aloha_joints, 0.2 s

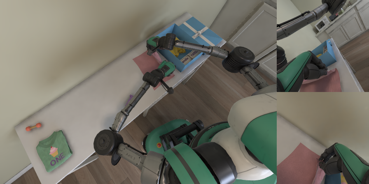R joints 89 17 -79 72 46 -69 49, 673 -8 87, 6 -6 -100, 99 15 5, 0, tips 15 43 123, 22 56 125, 4 56 125, -12 51 122, -28 53 109. L joints 71 45 -71 112 80 -36 -11, 485 -37 91, 13 -36 -92, -33 86 -39, 0, tips 14 -42 126, 22 -52 126, 4 -48 126, -12 -47 122, -28 -49 109. Torso joints 197. Base. Camera 236 293 759, 30 -15 -94, -42 -91 1
[1.243, 0.784, -1.231, 1.960, 1.394, -0.634, -0.186, 0.00, 0.014, -0.042, 0.126, 0.022, -0.052, 0.126, 0.004, -0.048, 0.126, -0.012, -0.047, 0.122, -0.028, -0.049, 0.109, 1.559, 0.290, -1.375, 1.264, 0.797, -1.210, 0.859, 0.00, 0.015, 0.043, 0.123, 0.022, 0.056, 0.125, 0.004, 0.056, 0.125, -0.012, 0.051, 0.122, -0.028, 0.053, 0.109, 0.197, 0.000, 0.000, 0.000]

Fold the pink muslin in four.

[1.219, 0.825, -1.226, 1.976, 1.426, -0.620, -0.232, 0.00, 0.016, -0.059, 0.120, 0.020, -0.040, 0.122, 0.004, -0.043, 0.124, -0.012, -0.048, 0.122, -0.028, -0.049, 0.109, 1.549, 0.263, -1.382, 1.251, 0.778, -1.207, 0.879, 0.00, 0.016, 0.051, 0.120, 0.021, 0.049, 0.122, 0.004, 0.052, 0.124, -0.012, 0.052, 0.122, -0.028, 0.054, 0.109, 0.197, 0.000, 0.000, 0.000]
